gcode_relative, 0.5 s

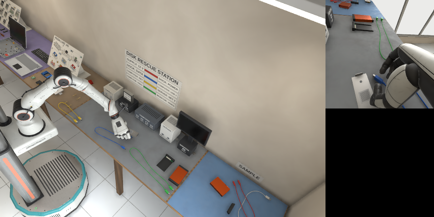R 603 -395 23, 35 -16 -92, -41 -91 0, 18, tips 24 39 154, 24 94 157, 9 62 106, -14 57 94, -31 56 85. Base. Camera -83 -1258 1550, 52 44 -73, 72 -69 11

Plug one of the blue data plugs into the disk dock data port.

G91 G1 X-2.0 Y-1.3 Z-3.4 A-8.9 B4.6 C-11.0 S8.5
M100 (thumb) -0.6 -1.3 0.2
M100 (index) -0.3 -3.4 0.4
M100 (middle) 0.1 -0.1 -1.2
M100 (ring) -0.9 0.0 0.3
M100 (little) 0.7 0.0 0.0
